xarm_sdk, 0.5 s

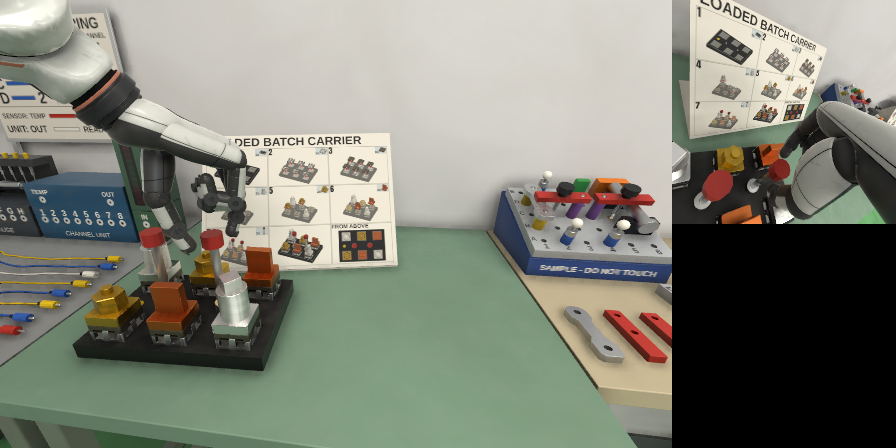R 551 -174 987, 2 -1 -100, 79 -61 2, 27, tips 20 33 176, 22 101 178, 9 63 96, -15 60 84, -31 57 76. Base. Camera 160 -420 1180, 91 13 -40, 14 -99 -1
arm.set_servo_cartesian([551.0, -173.7, 986.7, 178.8, -0.4, 52.2])
arm.set_gripper_position(170)
arm.move_thumb(19.8, 33.2, 176.3)
arm.move_index(22.4, 100.9, 178.0)
arm.move_middle(9.0, 62.5, 95.8)
arm.move_ring(-14.5, 59.5, 83.9)
arm.move_little(-30.9, 57.3, 76.0)
base.move(0.0, 0.0, 0.0)

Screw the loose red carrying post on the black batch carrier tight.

arm.set_servo_cartesian([546.6, -169.4, 1018.1, 178.8, -0.4, 52.2])
arm.set_gripper_position(175)
arm.move_thumb(21.4, 32.1, 176.3)
arm.move_index(22.2, 100.8, 178.0)
arm.move_middle(9.0, 61.6, 104.8)
arm.move_ring(-14.4, 57.4, 93.9)
arm.move_little(-30.2, 56.3, 83.1)
